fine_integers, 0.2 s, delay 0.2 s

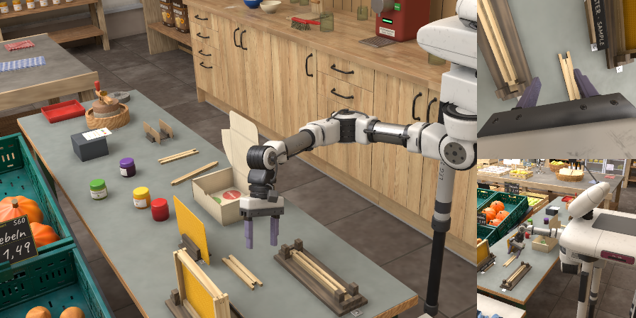R 763 -189 94, 26 31 -92, 96 -3 26, 65. Base. Camera 1409 927 988, -42 -79 -45, -86 50 -7
76324,-18939,9447,-21439,-21602,-6344,6453,0,0,0

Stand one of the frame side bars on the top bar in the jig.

79460,-24583,6952,-18771,-19052,-6005,6453,-4,-15,-1
